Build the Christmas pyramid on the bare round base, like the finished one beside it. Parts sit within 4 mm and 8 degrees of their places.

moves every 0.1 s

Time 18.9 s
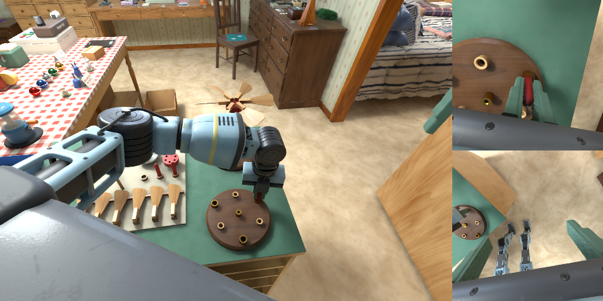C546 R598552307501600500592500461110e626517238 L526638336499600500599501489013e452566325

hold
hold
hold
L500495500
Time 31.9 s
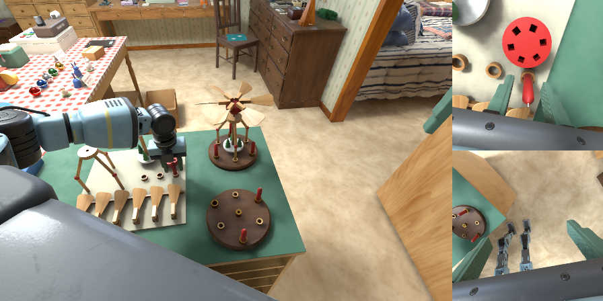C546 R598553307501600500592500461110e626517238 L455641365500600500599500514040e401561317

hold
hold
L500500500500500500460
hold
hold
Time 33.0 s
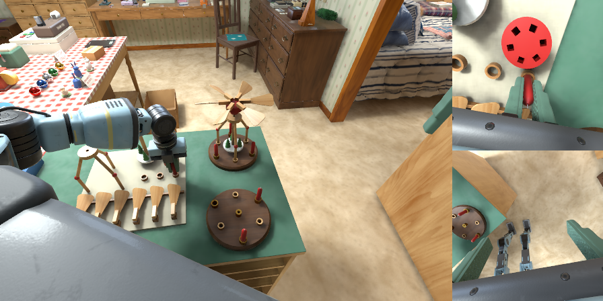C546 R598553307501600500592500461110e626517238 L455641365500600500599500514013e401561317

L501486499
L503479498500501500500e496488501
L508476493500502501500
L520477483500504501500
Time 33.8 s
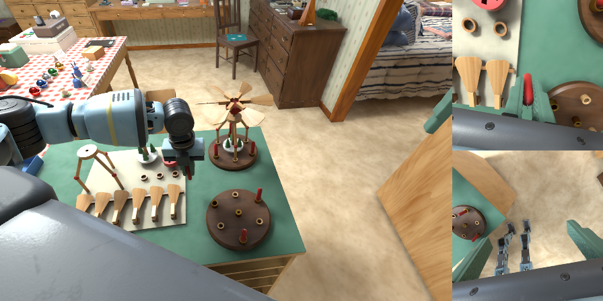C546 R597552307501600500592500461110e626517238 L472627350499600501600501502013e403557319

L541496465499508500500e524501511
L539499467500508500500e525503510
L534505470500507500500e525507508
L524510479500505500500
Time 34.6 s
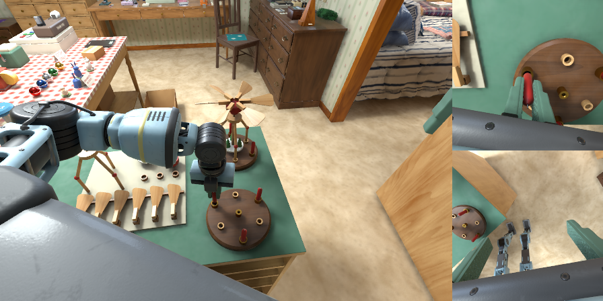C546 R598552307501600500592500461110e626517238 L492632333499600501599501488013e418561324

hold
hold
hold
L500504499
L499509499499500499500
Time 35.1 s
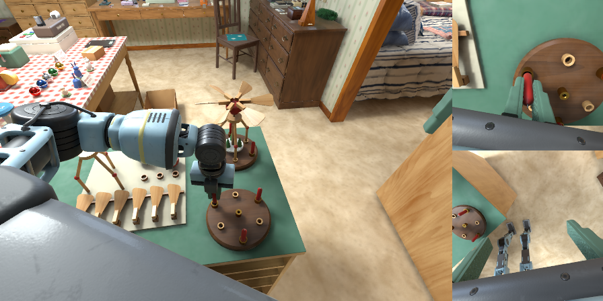C546 R598552307501600500592500461110e626517238 L492633333499600501599501488013e418562324

L499511499
L499510500
L500509500
L500508500
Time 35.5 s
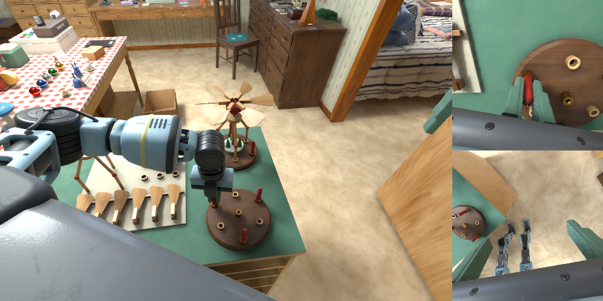C546 R598552307501600500592500461110e626517238 L492638333500600500599500488013e418564323

L500505500
hold
hold
L500502500500500500513
hold
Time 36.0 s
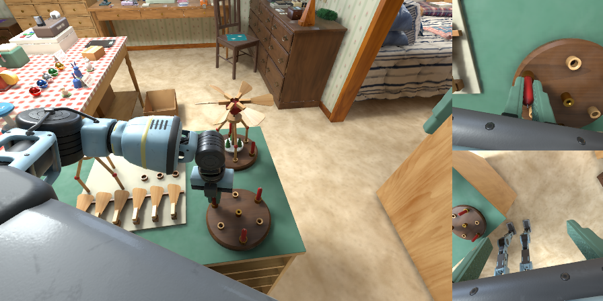C546 R598553307501600500592500461110e626517238 L492638333500600500599500488013e418564323

hold
hold
L500498500
L500493500
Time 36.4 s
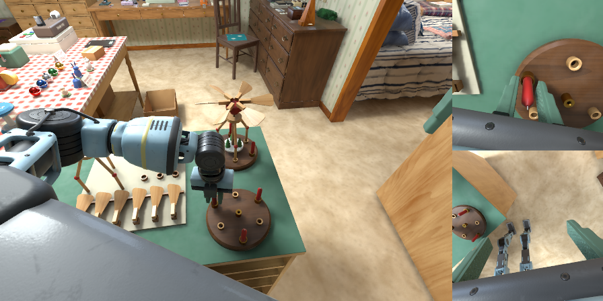C546 R598552307501600500592500461110e626517238 L492638333500600500599500488026e418565323

L500485500
L500473500
L498463502e495480503
L489460509500499500500e488477501
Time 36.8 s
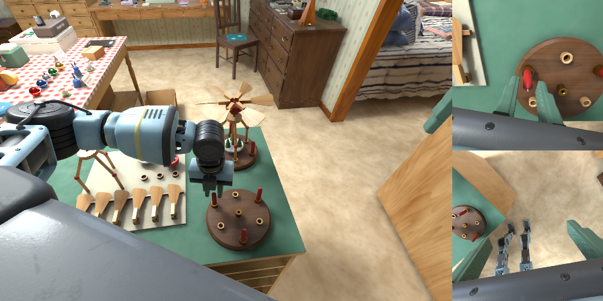C546 R598552307501600500592500461110e626517238 L492630333500600500599500488026e416559324

L479461517500498500500e480478497
L469469524500497501500
L464475529500496500514
L461479531499495500500
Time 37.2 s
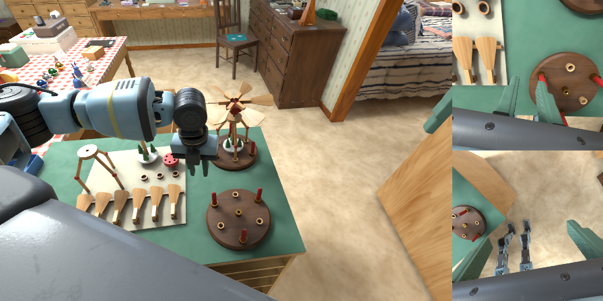C546 R598552307500600500592500461110e626517238 L480614342500600500600500493028e406552321

L460480532500495500500
L460481532500496501500
L460482531500496501500
L461481531500495500500e484489491
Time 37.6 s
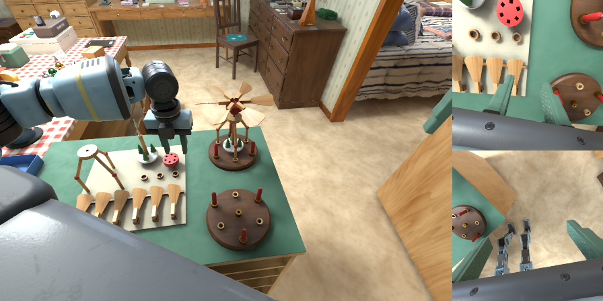C546 R598552307501600500592500461110e626517238 L465606354499600500600501498040e397548317

L461481531500495500500e487489492
L461481532500496500500e491491494
L461481532501496500500
L460482531501496501500
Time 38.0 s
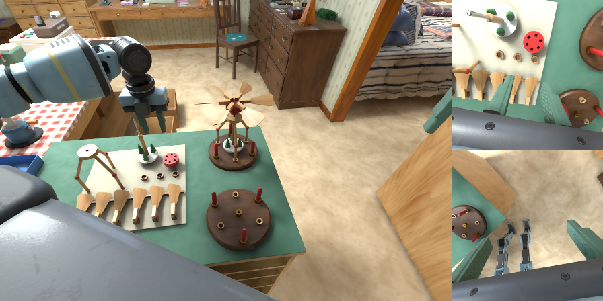C546 R598552307501600500592500461110e626517238 L446597369500600500600500506040e392544314

L460483531500496501500
L463488530500496500500
L467495527501496500500
L476505519501497501500
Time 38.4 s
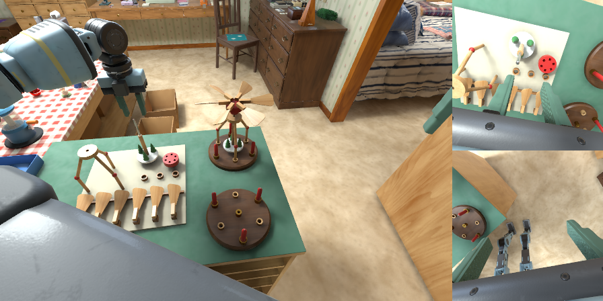C546 R598553307501600500592500461110e626517238 L430592382500600500599500512040e393543314

L486513511
L494513505
L498509502500499500500
L500505500
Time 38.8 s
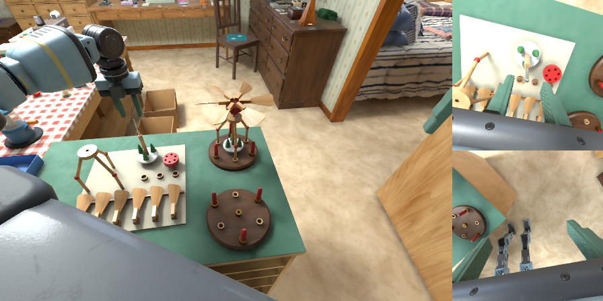C546 R598552307501600500592500461110e626517238 L426597385500600500599500514040e394545315

hold
hold
hold
L500505500
L500510499
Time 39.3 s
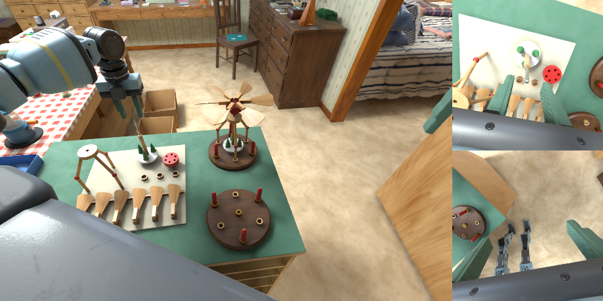C546 R598552307501600500592500461110e626517238 L426598385500600500599500514040e394545315

L500517499
L500521499e499503499
L500525499
L500525500
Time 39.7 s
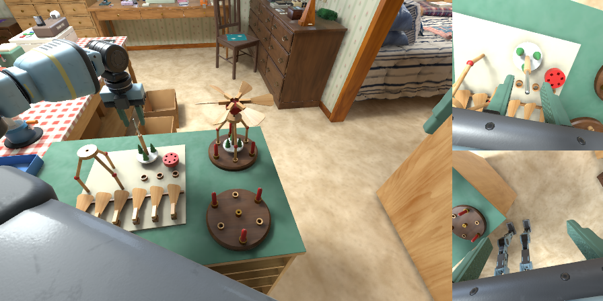C546 R597552307501600500592500461110e626517238 L426606384500600500599500514040e393547315

L500522500
L500517500
L500512500
L500508500
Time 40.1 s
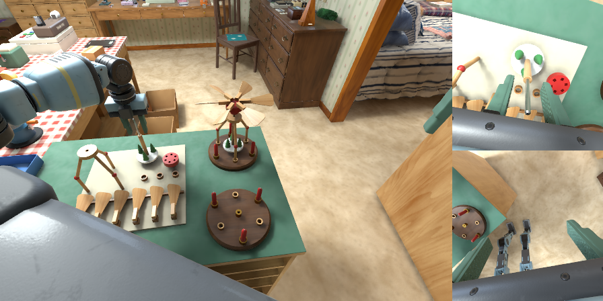C546 R597552307501600500592500461110e626517238 L426614384500600500599500514040e394550315

hold
hold
L500500500500500501460
hold
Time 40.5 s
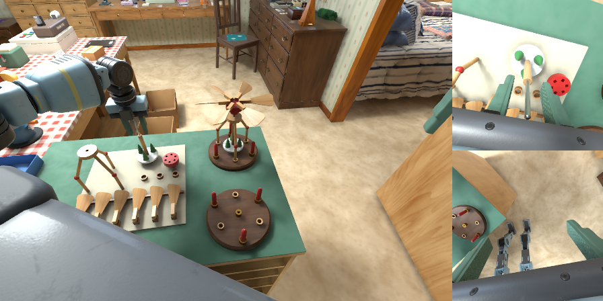C546 R598552307501600500592500461110e626517238 L426615384500600500599500514039e394550315

hold
hold
hold
hold
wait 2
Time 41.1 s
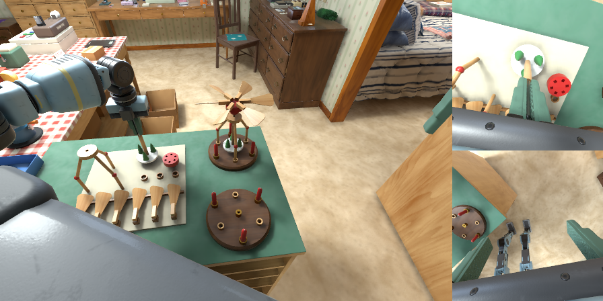C546 R598552307501600500592500461110e626517238 L426615384499600500599501514005e394550315

L500493500
L500485499
L503476498
L507472495
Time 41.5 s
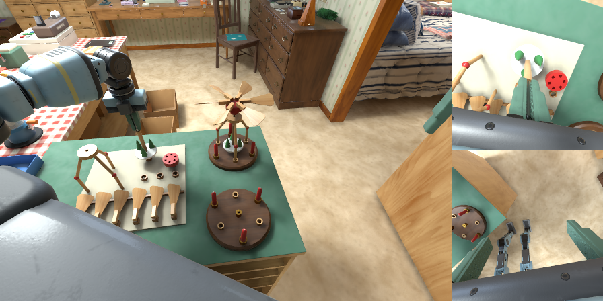C546 R598552307501600500592500461110e626517238 L427608383499600500599501514005e394548314

R500500500 L520472486500501500500
L533475477
L542480471e498491499
L545484468
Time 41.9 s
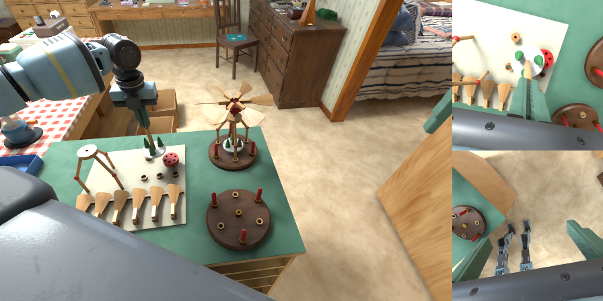C546 R597552307501600500592500461110e626517238 L441598373499600501599501513005e392544314

L546488467
L546489468
L546490468
L546490468499501499500e516495510
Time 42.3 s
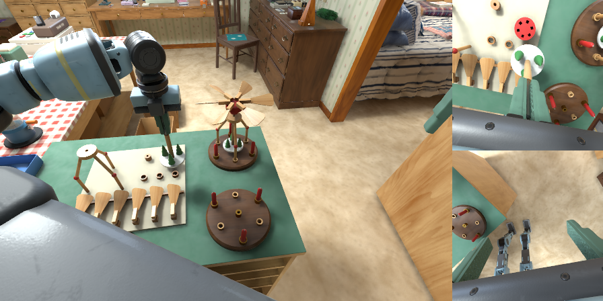C546 R597552307501600500592500461110e626517238 L458594361499600501599501513005e396544316

L546489468
L546489467
L546490467
L545490468
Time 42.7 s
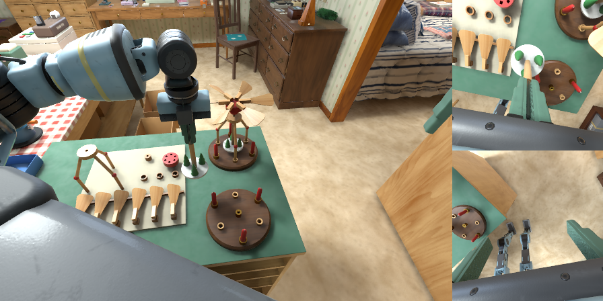C546 R597552307501600500592500461110e626517238 L478589347499600500599501512005e406542322

L545491468e533493513
L546493468500501500500
L545503469
L542515470
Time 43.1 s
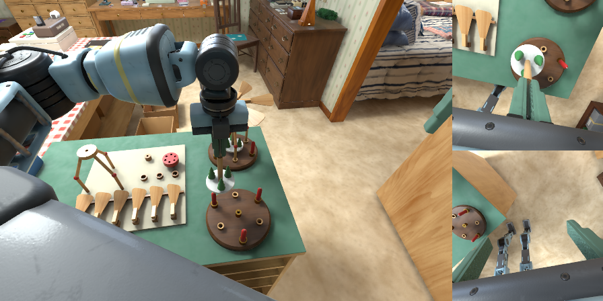C546 R597552307501600500592500461110e626517238 L499588332499600501599501512005e421540327

L536527474
L529532479
L518531487
L508526494e507510500
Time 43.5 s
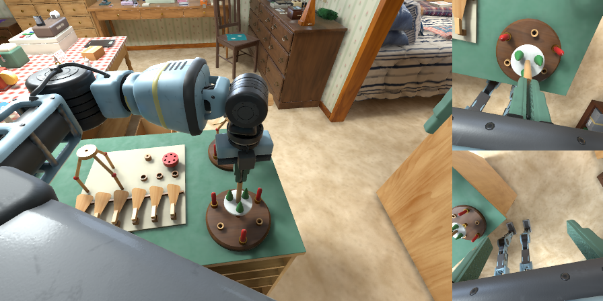C546 R597552307501600500592500461110e626517238 L510601324499600501599501512005e433547329

L502518499
L500510500
L500505500
hold
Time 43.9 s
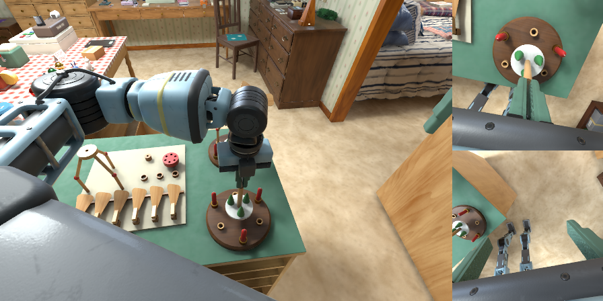C546 R597552307501600500592500461110e626517238 L510605324499600501599501512005e434549329

hold
hold
L499503500
L499507500
L499509500
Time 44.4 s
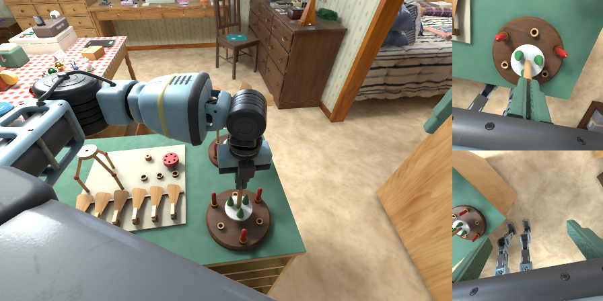C546 R597552307501600500592500461110e626517238 L510607324499600501599501512005e434550329

L500508500
L500508500
L500509500
L500507500
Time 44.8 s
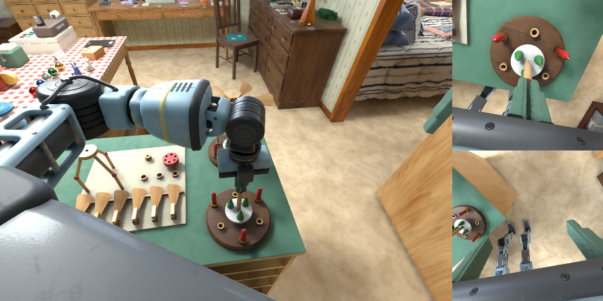C546 R597552307501600500592500461110e626517238 L510611324499600500599501512005e434552328

L500505500
L500503500
hold
hold
L500500500500500500513
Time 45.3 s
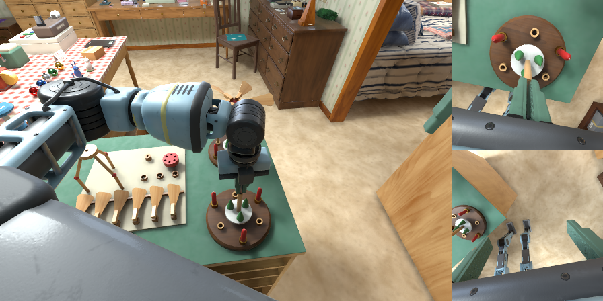C546 R597552307501600500592500461110e626517238 L510612324499600501599501512005e434552328

hold
hold
hold
L500496500
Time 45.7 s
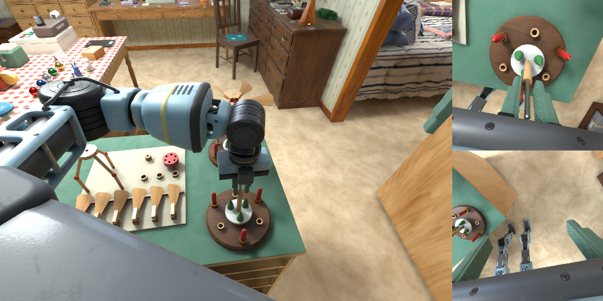C546 R597552307501600500592500461110e626517238 L510612324499600501599501512018e434552328

L500489500
L500477500
L500465500
L495457502e494477500
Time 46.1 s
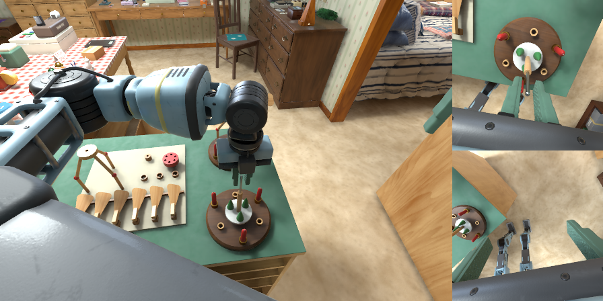C546 R597552307501600500592500461110e626517238 L510600324499600501599500512018e434548329

L486455504e485475499
L472465508e472481496
L457485512499501500500e458494493
L448497515e449500488
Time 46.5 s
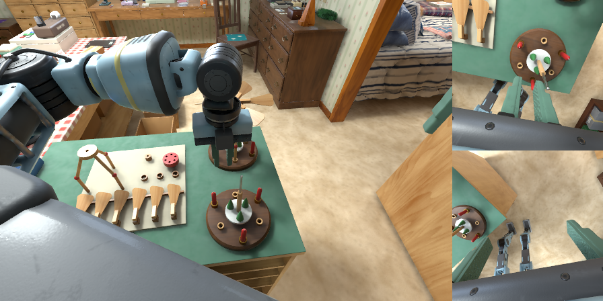C546 R597552307500600500592500461110e626517238 L496589328500600500599500511018e422541327

L445504516e448503484
L446505516500500500540
L446506515500500501540
L446506515500501501540
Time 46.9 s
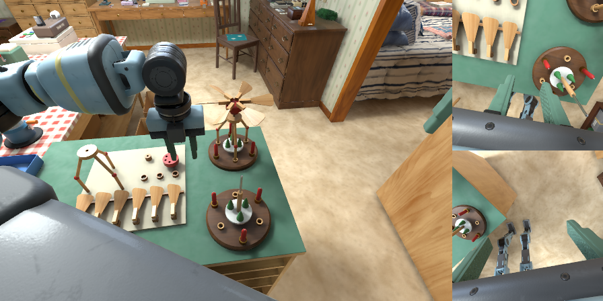C546 R597552307500600500592500461110e626517238 L473591335500600500599500511045e400542319

L446506515500501500540
L446507516500500500532
L446506516
L446506516
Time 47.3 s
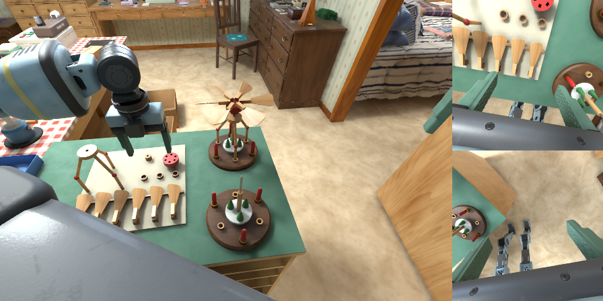C546 R597552307501600500592500461110e626517238 L452593341500600500599500510084e384544307

L446506515501501501500
L446506515
L446506515
L446506516
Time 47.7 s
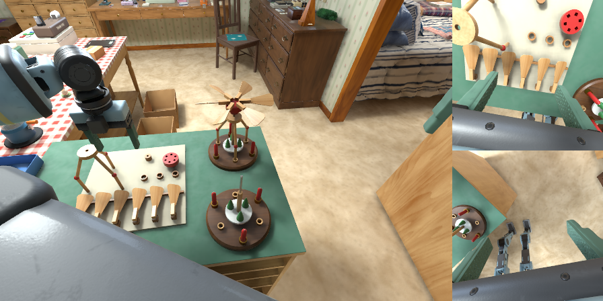C546 R597552307500600500592500461110e626517238 L429596347500600500600500509084e373544295

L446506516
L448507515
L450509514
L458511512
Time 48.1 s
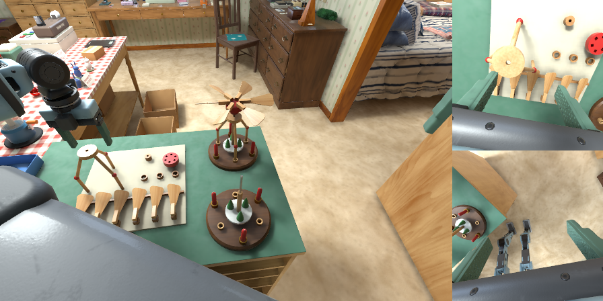C546 R597552307501600500592500461110e626517238 L404600354500600500600500509084e368543287

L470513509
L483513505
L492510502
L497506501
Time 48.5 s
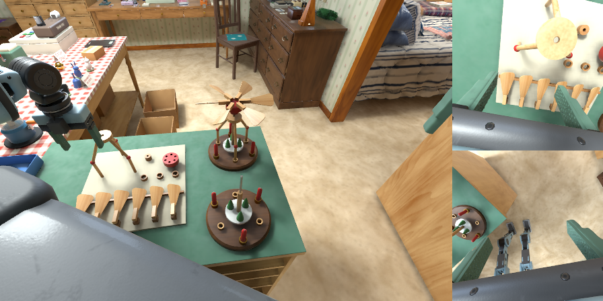C546 R597552307501600500592500461110e626517238 L398605356500600500600500509084e367543286

L500503500500501500500
hold
hold
hold
L501496504500499500500
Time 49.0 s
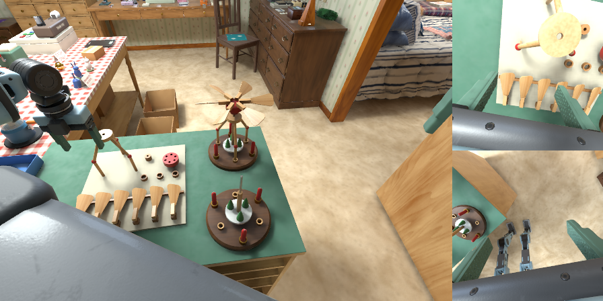C546 R597552307501600500592500461110e626517238 L398605356500600500600500508084e367544286

L502493509500498500500
L505493518500497500500
L507496525500495500500e513500521
L508499530500494501500
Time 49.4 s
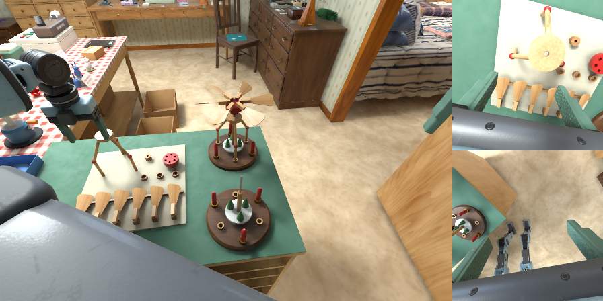C546 R597552307501600500592500461110e626517238 L400603365500600500599500514084e371544292

L508501530500494501500
L507504523500496500500
L504505516500497500500
L502505509
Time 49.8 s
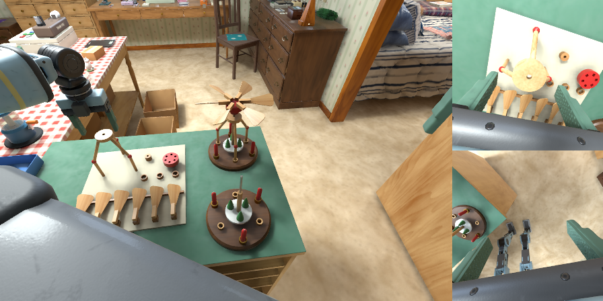C546 R597552307501600500592500461110e626517238 L402604374499600499598501520084e378545301

L501505505
L500503502
hold
L500500500
hold
L500501500
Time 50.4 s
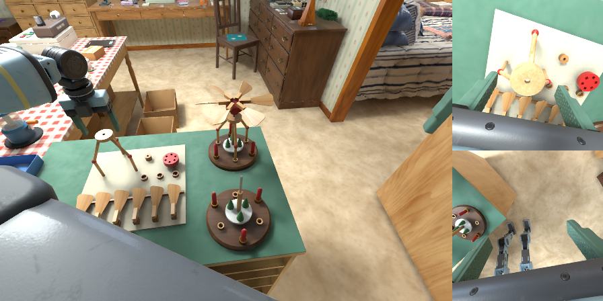C546 R597552307501600500592500461110e626517238 L403605375499600499598501520084e379546302

L500505500
L500509500
L500512500
L500512500
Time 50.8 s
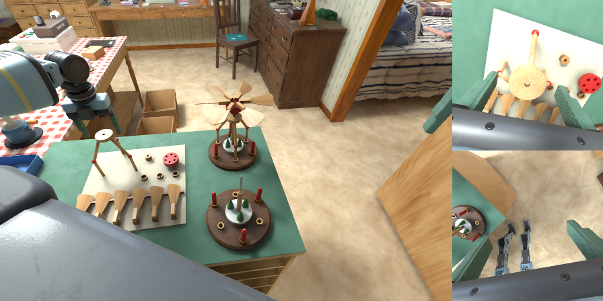C546 R597552307501600500592500461110e626517238 L403608375499600500598501520084e379546302

L500510500
L500506500
L500503500
hold
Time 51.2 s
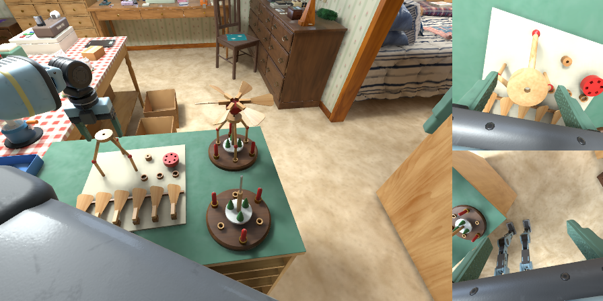C546 R597552307501600500592500461110e626517238 L403611375499600499598501520084e379547302

hold
L500500500501500500460
L500500500501500500460
L500500500500500500460
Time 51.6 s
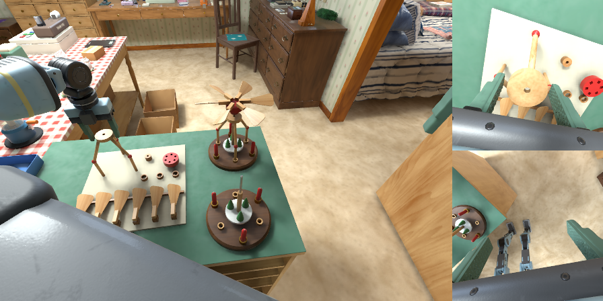C546 R598552307501600500592500461110e626517238 L403612375499600500598501520059e379547302

L500500500500500500460
L500500500500500500460
L500500500500500500490
L500500500500500500490
L500500500500500500490
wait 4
L500493500
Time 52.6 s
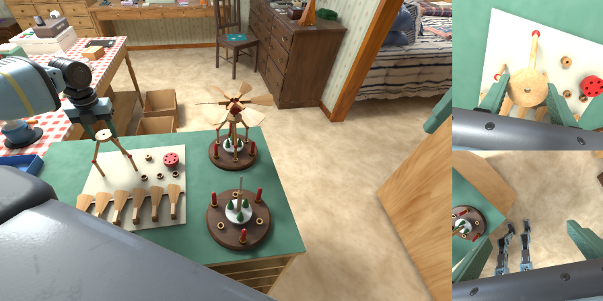C546 R597552307501600500592500461110e626517238 L403612375499600500598501520053e379547302

L500486500
L503477499
L508472496
L520467491
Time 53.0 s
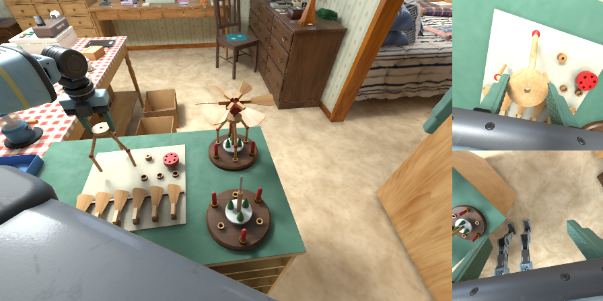C546 R597552307501600500592500461110e626517238 L404603374499600500598501520053e378545301

L533467485500501500500
L542469481e502490503
L545473479499501500500
L546475478499501499500
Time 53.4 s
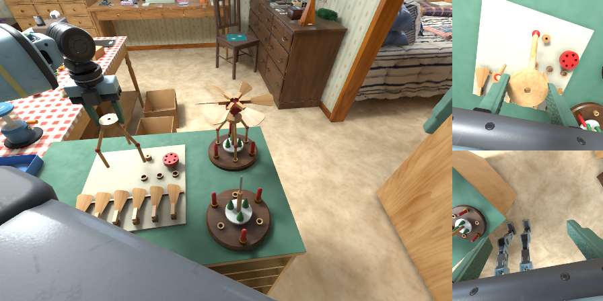C546 R597552307501600500592500461110e626517238 L418591368499600501598501519053e379542302

L546476479500502499500
L546476479
L546475479
L546475478499501500500
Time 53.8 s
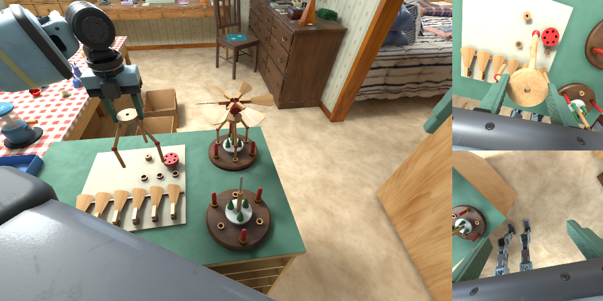C546 R597552307501600500592500461110e626517238 L437580358499600501598500517053e384540307

L546476478e521488517
L546476479500502500500
L546476479
L546477478
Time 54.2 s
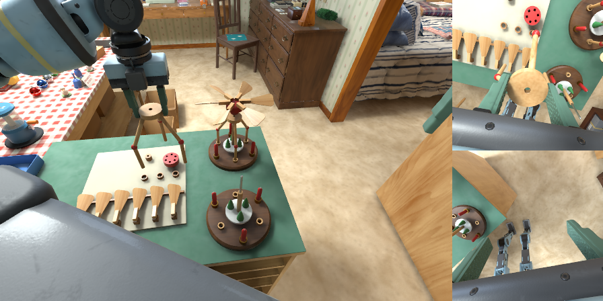C546 R598553307501600500592500461110e626517238 L459569348499600501599501515053e394535315

L546475479500501500500e531483517
L546476479500502500500e533475514
L546476478e536472512
L546475478e536469508
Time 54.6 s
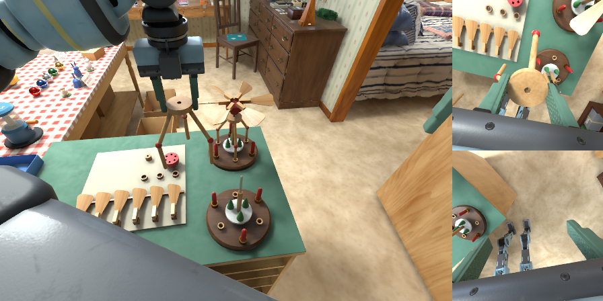C546 R597552307501600500592500461110e626517238 L479558339499600502599501514053e408525321

L546479479499501500500e538473507
L545490480500502499500e537481506
L542508480
L532527485
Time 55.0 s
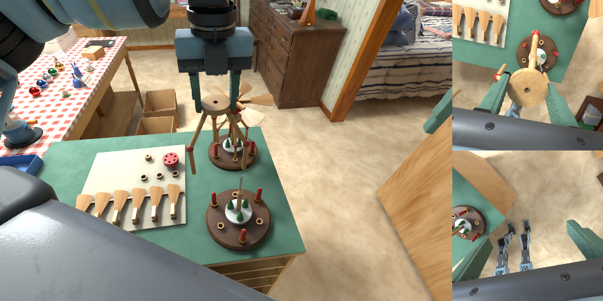C546 R597552307501600500592500461110e626517238 L496553331499600501599501512053e424517324

L521545490
L515553493
L514553493500501500500
L514552493
